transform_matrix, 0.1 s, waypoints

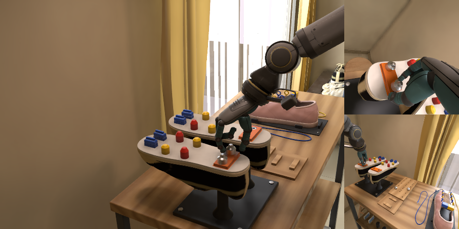R 479 183 179, 0 -1 -100, 81 58 -1, 17, tips 13 19 105, 13 60 105, 6 36 61. Base. Camera 169 875 612, 50 -76 -42, -85 -53 -6
matrix: -0.583 0.813 -0.004 0.479 0.813 0.582 -0.014 0.183 -0.009 -0.011 -1.000 0.179; gripper: 0.017; thumb: 0.013 0.019 0.105; index: 0.013 0.060 0.105; middle: 0.006 0.036 0.061
base: 0.000 0.000 0.000

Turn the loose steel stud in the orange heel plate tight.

matrix: -1.000 -0.030 0.003 0.480 -0.030 1.000 0.002 0.184 -0.003 0.002 -1.000 0.182; gripper: 0.018; thumb: 0.014 0.019 0.105; index: 0.013 0.059 0.105; middle: 0.006 0.036 0.062
base: -0.001 -0.001 0.000
